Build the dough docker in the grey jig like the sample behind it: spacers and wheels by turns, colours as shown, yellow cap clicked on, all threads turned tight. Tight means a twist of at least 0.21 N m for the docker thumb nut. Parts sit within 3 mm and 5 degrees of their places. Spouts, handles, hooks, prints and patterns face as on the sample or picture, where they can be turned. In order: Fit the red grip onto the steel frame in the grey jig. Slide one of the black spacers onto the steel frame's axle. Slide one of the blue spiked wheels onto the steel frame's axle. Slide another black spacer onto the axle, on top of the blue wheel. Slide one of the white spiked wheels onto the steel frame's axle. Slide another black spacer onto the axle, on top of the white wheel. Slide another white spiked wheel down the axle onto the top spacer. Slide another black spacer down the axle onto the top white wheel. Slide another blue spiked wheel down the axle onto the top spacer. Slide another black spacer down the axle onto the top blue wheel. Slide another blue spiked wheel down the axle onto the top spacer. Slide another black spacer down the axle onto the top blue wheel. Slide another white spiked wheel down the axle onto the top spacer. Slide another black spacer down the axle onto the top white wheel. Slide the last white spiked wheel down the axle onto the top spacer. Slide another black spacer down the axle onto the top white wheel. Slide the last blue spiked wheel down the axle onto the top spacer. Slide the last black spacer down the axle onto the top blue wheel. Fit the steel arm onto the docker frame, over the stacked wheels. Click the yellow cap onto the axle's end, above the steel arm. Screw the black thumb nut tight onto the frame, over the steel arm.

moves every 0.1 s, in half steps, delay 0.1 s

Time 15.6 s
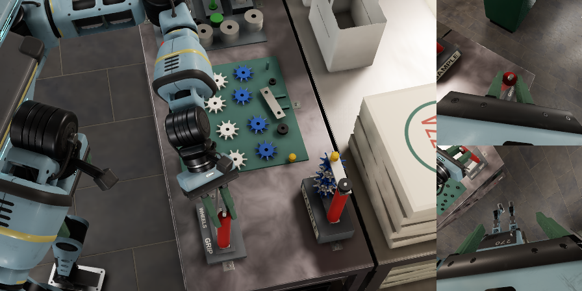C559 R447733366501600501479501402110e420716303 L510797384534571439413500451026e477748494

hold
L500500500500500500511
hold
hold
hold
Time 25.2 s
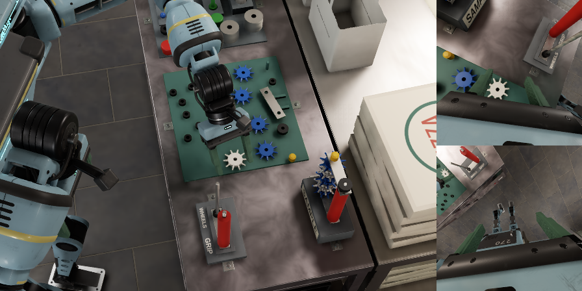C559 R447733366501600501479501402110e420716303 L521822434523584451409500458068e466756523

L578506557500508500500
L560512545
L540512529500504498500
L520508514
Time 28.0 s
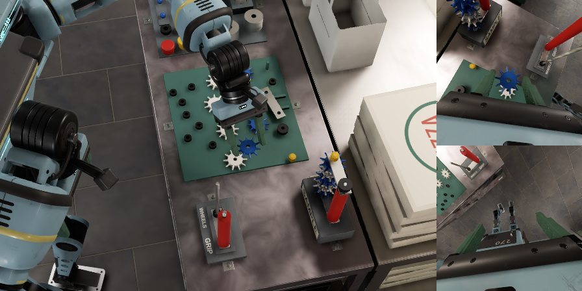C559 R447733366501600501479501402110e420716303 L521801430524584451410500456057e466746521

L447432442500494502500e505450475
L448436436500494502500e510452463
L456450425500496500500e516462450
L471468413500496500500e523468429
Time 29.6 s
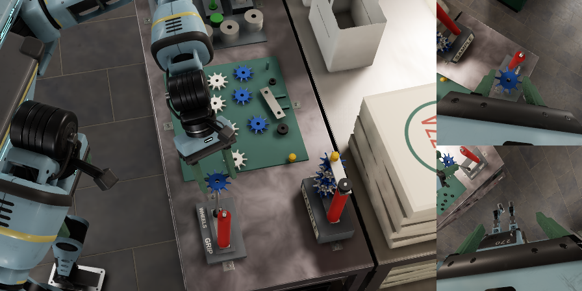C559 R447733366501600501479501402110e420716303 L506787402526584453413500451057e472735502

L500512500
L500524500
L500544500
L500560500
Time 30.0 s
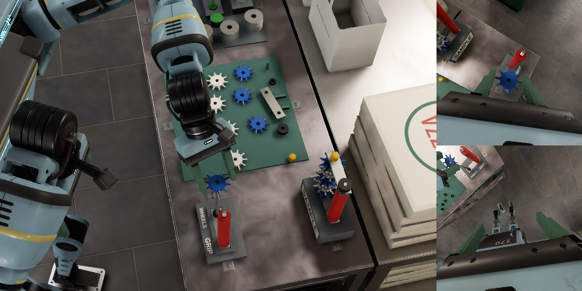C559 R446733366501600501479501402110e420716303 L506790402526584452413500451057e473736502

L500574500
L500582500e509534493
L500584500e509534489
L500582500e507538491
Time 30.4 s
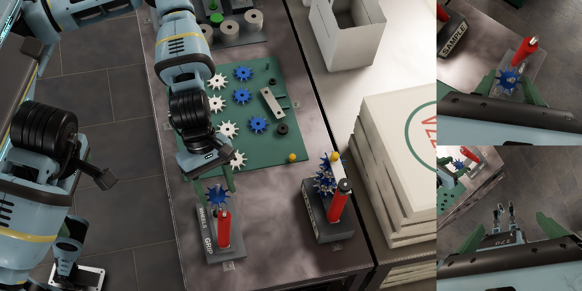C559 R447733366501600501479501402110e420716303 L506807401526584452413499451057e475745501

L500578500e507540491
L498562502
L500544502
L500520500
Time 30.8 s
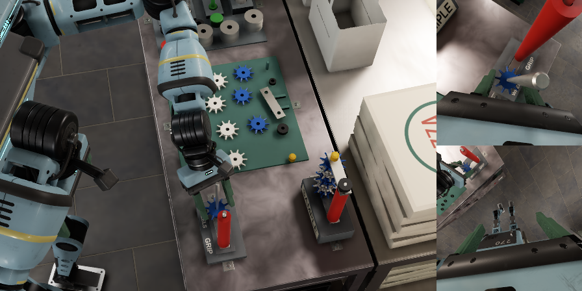C559 R447734366501600501479501402110e420716303 L506822402526584453413500451057e476751499

hold
hold
L500498500500500500511
hold
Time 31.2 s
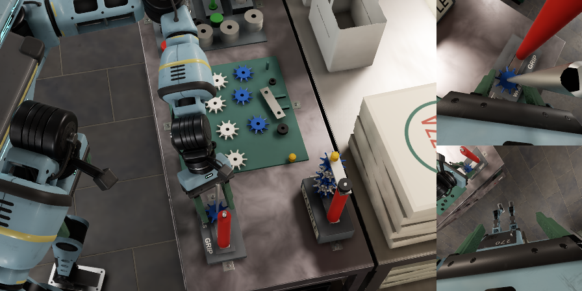C559 R447733366501600501479501402110e420716303 L506824402526584452413500451057e476752499

hold
hold
L499500504
L490494517
L480486535
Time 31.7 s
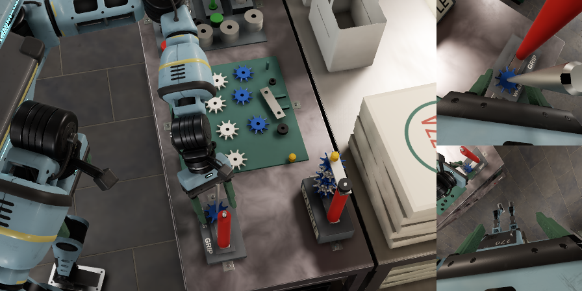C559 R447733365501600501479501402110e420716303 L506824402526584452413500451068e476752501

L469484558500506500500
L463488577500514500500e468484581
L473494590500520500500e459486590
L491498594500526500500e454494586
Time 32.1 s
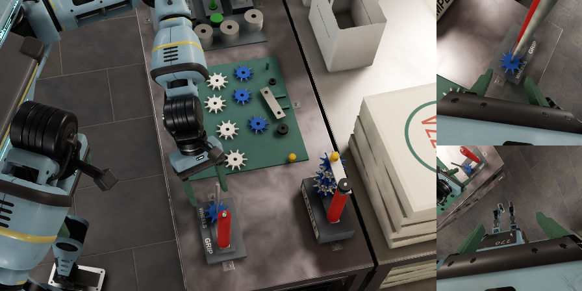C559 R447733366501600501479501402110e420716303 L499821416523584451410500457068e469749517

L506504596500530502500e453504578
L516502595500530502500
L517504593500528500500
L515508589500528500500
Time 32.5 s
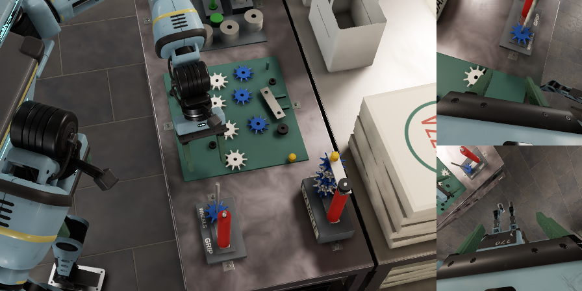C559 R447733366501600501479501402110e420716303 L501821436513584447403500476068e459752532

L513512569500522500500
L508514545500516500500
L504510520
hold
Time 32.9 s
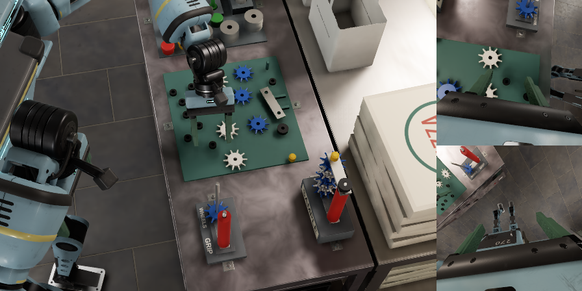C559 R447733366501600501479501402110e420716303 L503824450505584446401500490068e454755537

L500500500
L500500500500500500500
hold
L500500500500500500461
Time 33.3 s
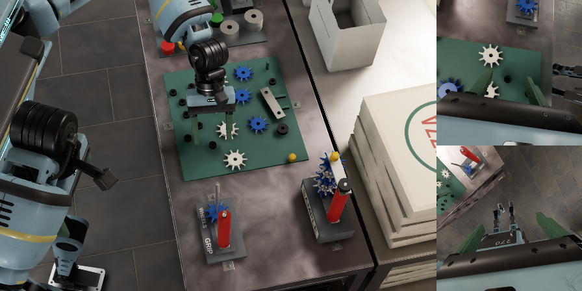C559 R447733366501600501479501402110e420716303 L504824450505584446400500490068e454755537

L500506500
L500512498
L502516498
L502518498
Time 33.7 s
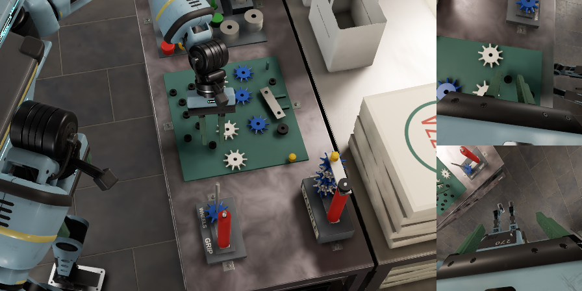C559 R447733366501600501479501402110e420716303 L504826449505584446400500490029e455756537

L500520500
L500518500
hold
L500504500
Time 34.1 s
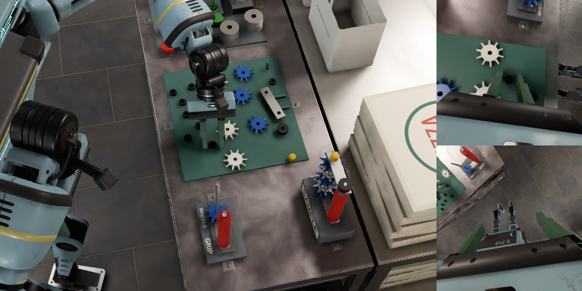C559 R447733366501600501479501402110e420716303 L504829449505584446400500490029e455757536

hold
hold
L500500500500500500471
hold
hold
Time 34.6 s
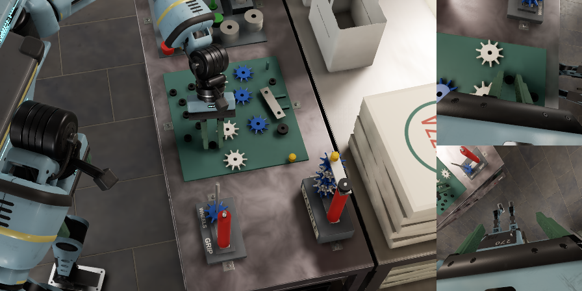C559 R447733366501600501479501402110e420716303 L504829449505584446400500490018e455757536

hold
L500490500
L500470500
L501446488500496500500e500472500
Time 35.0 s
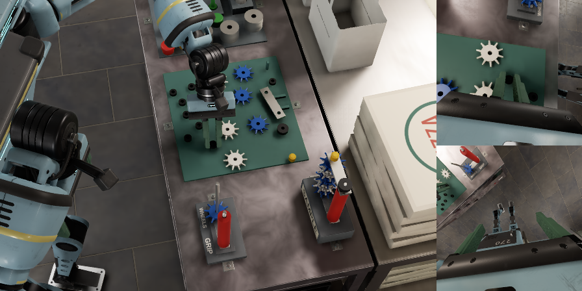C559 R447733366501600501479501402110e420716303 L504827449506584446400500490016e455756537

L500428470500488500500
L498420452500482500500
L497422440500480500500
L496426436500480500500
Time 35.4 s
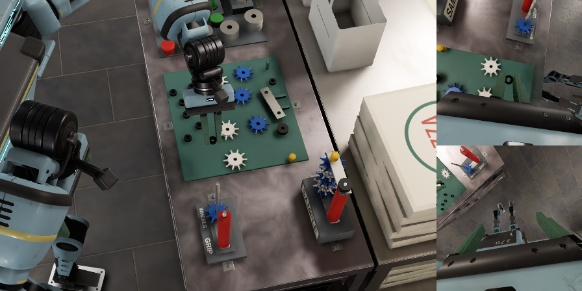C559 R447733366501600501479501402110e420716303 L503812442511584446402500481016e456750535

L498426434500480500500e523450461
L498426434500480500500
L498428432500480500500
L499432430500480500500
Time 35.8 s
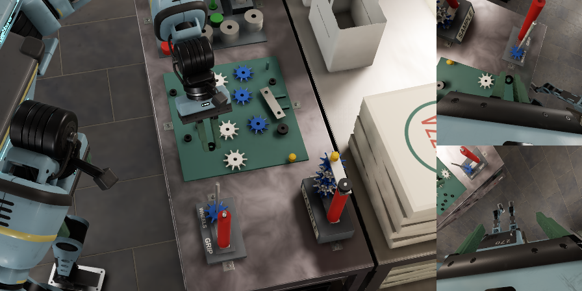C559 R447733366501600501479501402110e420716303 L503797428518584449406500467016e461740527

L503436425500480500500
L510452420500482500500e525450422
L518472413500484500500e526462416
L517494425500488498500
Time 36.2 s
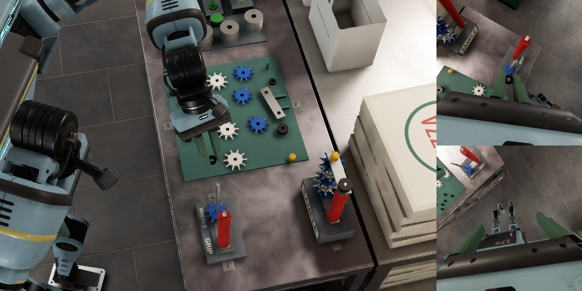C559 R446733366501600501479501402110e420716303 L504784409525584452412500453016e468728508

L512514450
L507518477
L503510494
hold
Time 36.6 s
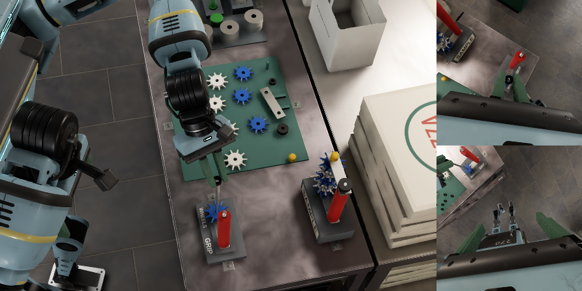C559 R447733366501600501479501402110e420716303 L506787402527584453413500451016e470728501

L500500500
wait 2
L500502500
L500504500
L500506500
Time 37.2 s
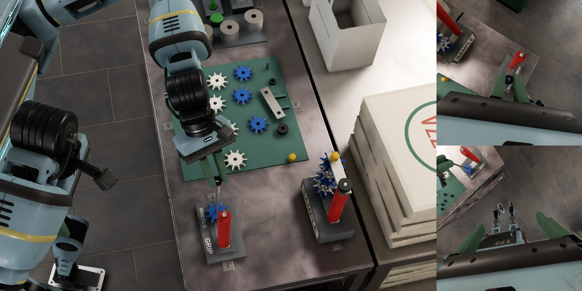C559 R447733366501600501479501402110e420716303 L506787402527584453413500451016e471729501

L500506500
L500510500
L500522500
L500540500
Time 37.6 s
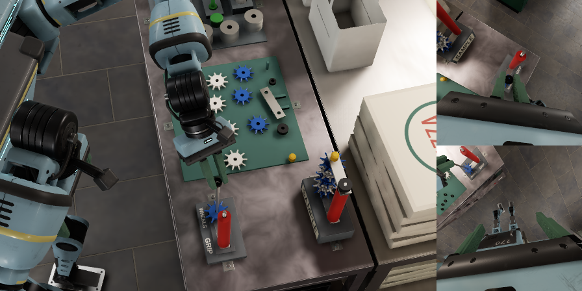C559 R447733366501600501479501402110e420716303 L506789402527584453413500451016e471730501

L500564500
L500586500e513534490
L500598500e514540486
L500598500e514544486
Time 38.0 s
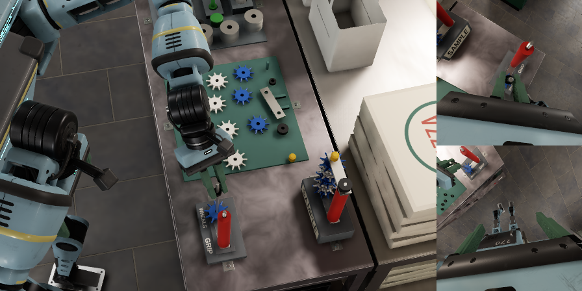C559 R447733366501600501479501402110e420716303 L506801402527584453413500451016e473735500

L500588502e512544486
L500568500
L500540500500500500500
L498520500
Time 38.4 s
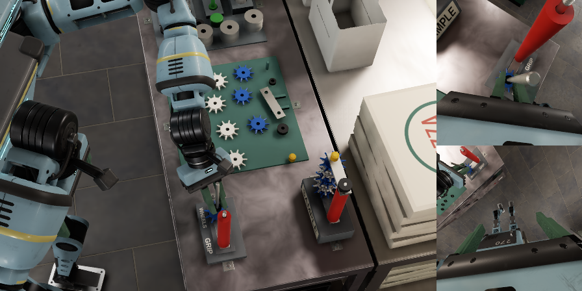C559 R447733366501600501479501402110e420716303 L506821402527584453413500451016e476745497

hold
hold
hold
L500500500500500500540
L500500500500500500540
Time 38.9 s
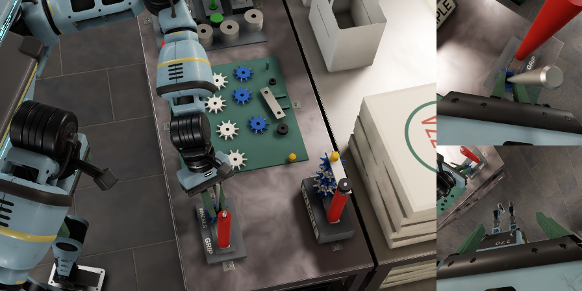C559 R447733366501600501479501402110e420716303 L506822402527584453413500451016e476745497

L500500500500500500540
L500500500500500500536
hold
hold
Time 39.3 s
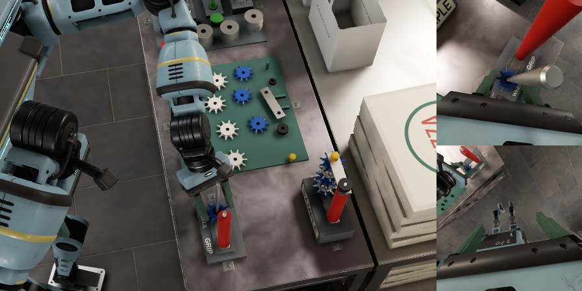C559 R447733366501600501479501402110e420716303 L506822402527584453413500451061e476745497

hold
hold
L493496511
L484488530
L475484558500498500500
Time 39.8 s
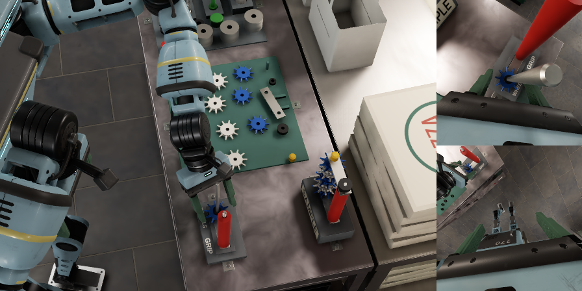C559 R447733365501600501479501402110e420716303 L505822403527584453413500451068e475744500

L470486582500494500500e472486580
L489494594500490500500e466492583
L527502591500486502500e467502575
L559510587500484502500e473506556
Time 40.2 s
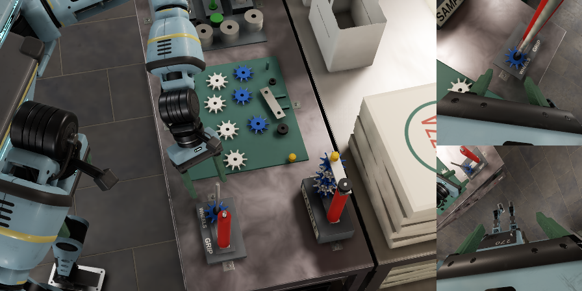C559 R446733366501600501479501402110e420716303 L501819418529584454415500447068e470743513

L573518584500484500500e479510541
L567516570500486500500e484508530
L547516551500490500500
L526516531502494500500
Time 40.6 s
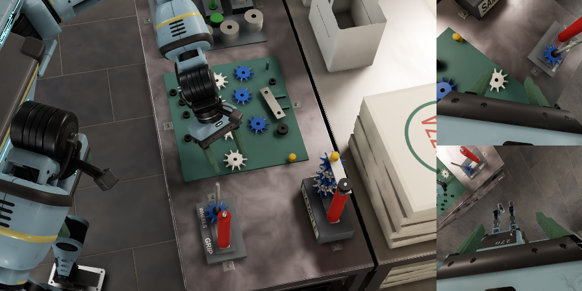C559 R447733366501600501479501402110e420716303 L515822435534584457422500438068e465745523

L512508513
hold
hold
hold
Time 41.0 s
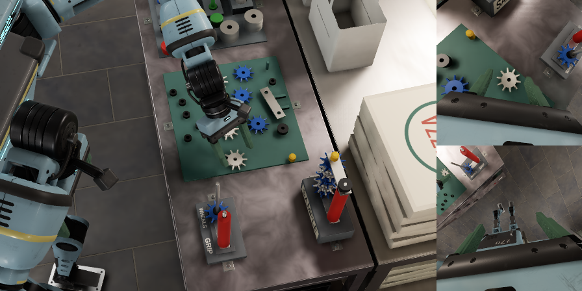C559 R447733366501600501479501402110e420716303 L518824440535584458423500436068e465746524

L500512496
L499524494
L498526496
L498518498
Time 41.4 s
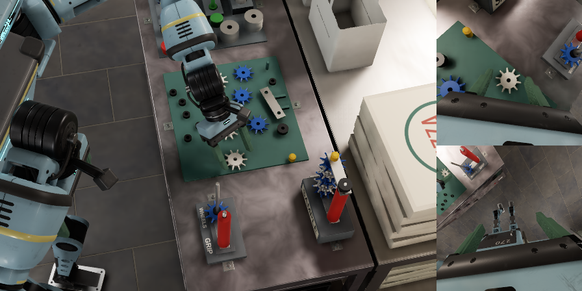C559 R447733366501600501479501402110e420716303 L518828439535584459423500436068e466748523

L500510500
L500504500
hold
hold
L500500500500500500460
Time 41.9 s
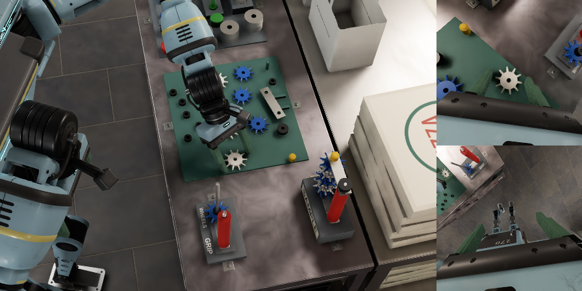C559 R447733366501600501479501402110e420716303 L518829439535584459423500436068e466749523

L500500500500500500460
L500500500500500500460
L500500500500500500490
L500488500500502500490
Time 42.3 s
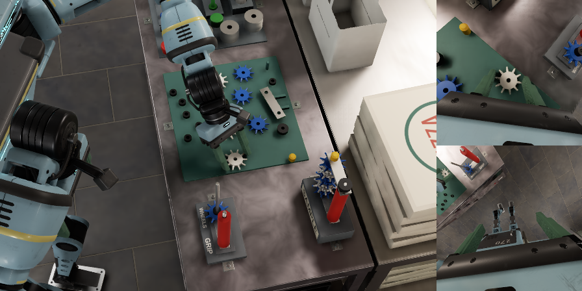C559 R447733366501600501479501402110e420716303 L518829439535584459423500436057e466749523

L500466498500502500490
L495440489498508500500
L487422473500518500500
L481410460500524500500
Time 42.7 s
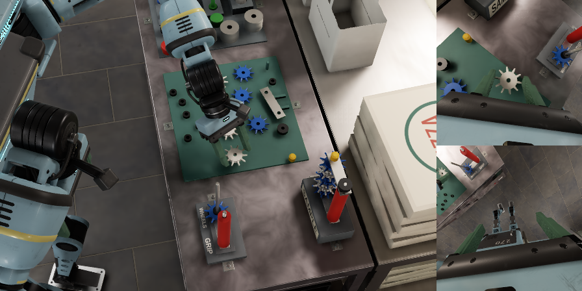C559 R447733366501600501479501402110e420716303 L517818436532584456419500441057e464744524

L476410451500526502500
L473412445500528502500
L473412445500528500500
L473414443500528500500
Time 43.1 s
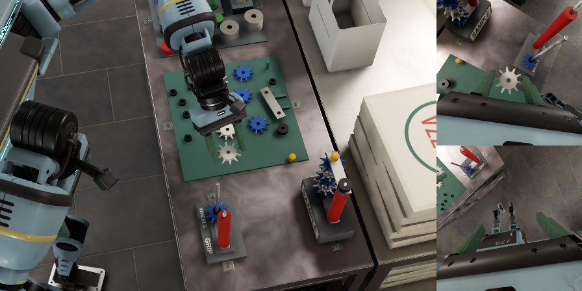C559 R447733366501600501479501402110e420716303 L511798425523584451409500459057e465737520

L474420437498528500500e511468462
L479436426498526500500
L485460413500524500500
L490488419500516500500
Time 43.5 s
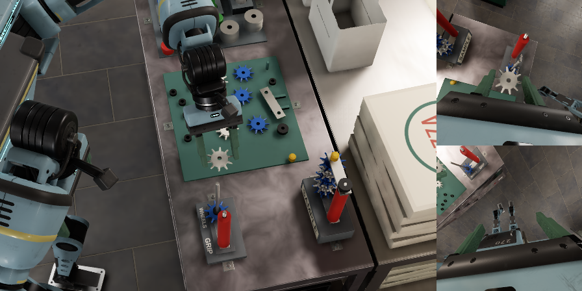C559 R446733366501600501479501402110e420716303 L506785410513584447403500477057e469732509

L495512442
L500516470
L499510490500500500500
L500502500
